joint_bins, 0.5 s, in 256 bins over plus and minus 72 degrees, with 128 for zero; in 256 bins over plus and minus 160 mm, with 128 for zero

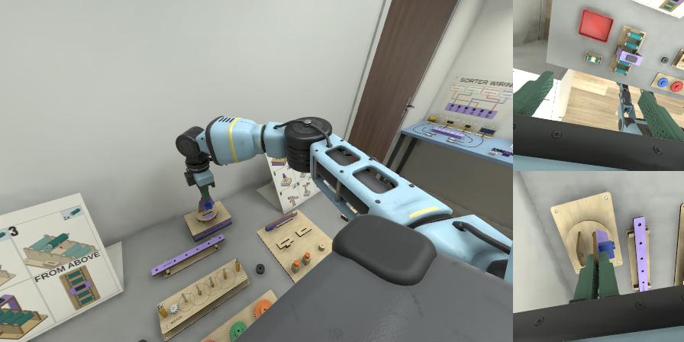R joints 108 24 -103 64 99 -82 -48, 593 -190 145, -1 0 -100, -100 5 1, 4. L joints 5 128 24 102 130 -93 24, 374 401 417, 0 0 -100, 0 -100 0, 110. Torso joints 493. Base. Head -37 35. Camera 117 -52 579, 66 -49 -57, -60 -80 0

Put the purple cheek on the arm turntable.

125 126 128 124 127 130 125 0 128 128 128 128 128 128 128 255 128 128 128 128 128 128
